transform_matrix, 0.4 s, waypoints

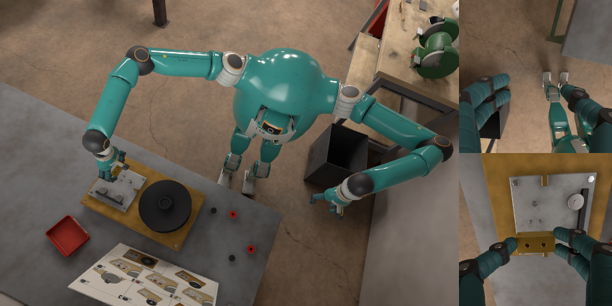R 472 -551 164, -1 0 -100, 98 -18 -1, 43, tips 0 -30 145, 12 29 147, -12 30 146. L 413 243 215, 1 0 -100, -3 -100 0, 62, tips 0 40 146, 12 -39 146, -12 -39 147. Base. Camera 752 -181 1103, -45 3 -89, -22 97 14
right matrix: 0.182 0.983 -0.007 0.472 0.983 -0.182 0.002 -0.551 0.001 -0.007 -1.000 0.164; gripper: 0.043; thumb: 0.000 -0.030 0.145; index: 0.012 0.029 0.147; middle: -0.012 0.030 0.146
left matrix: 0.999 -0.032 0.012 0.413 -0.032 -0.999 -0.004 0.243 0.012 0.004 -1.000 0.215; gripper: 0.062; thumb: 0.000 0.040 0.146; index: 0.012 -0.039 0.146; middle: -0.012 -0.039 0.147
base: 0.000 0.000 0.000

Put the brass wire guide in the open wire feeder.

right matrix: 0.181 0.983 -0.005 0.470 0.983 -0.181 0.002 -0.550 0.001 -0.005 -1.000 0.119; gripper: 0.028; thumb: 0.000 -0.019 0.143; index: 0.012 0.019 0.145; middle: -0.012 0.020 0.144
left matrix: 0.999 -0.032 0.012 0.413 -0.032 -0.999 -0.004 0.243 0.012 0.004 -1.000 0.216; index: 0.012 -0.039 0.147
